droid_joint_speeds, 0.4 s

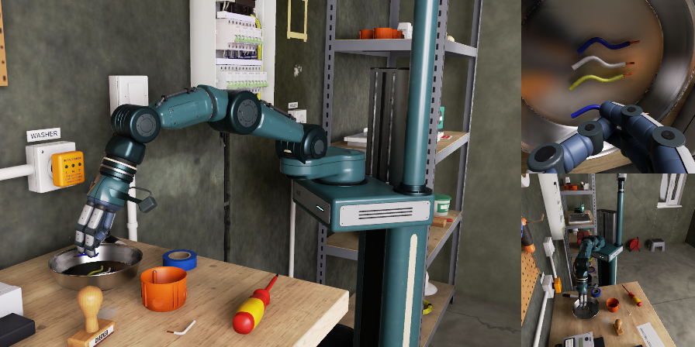R joints -24 -6 60 40 -1 54 -28, 664 334 53, 38 20 -90, 44 82 37, 0, tips 0 -1 121, 10 1 122, -10 0 122. Torso joints 662. Camera 604 1202 352, -26 -94 -20, -96 26 1

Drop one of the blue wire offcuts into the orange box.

[-0.01, 0.02, -0.01, -0.09, 0.00, 0.10, -0.01, 1.00, 0.000, -0.006, 0.003, 0.000, 0.003, 0.002, 0.000, 0.005, 0.003, 0.000]
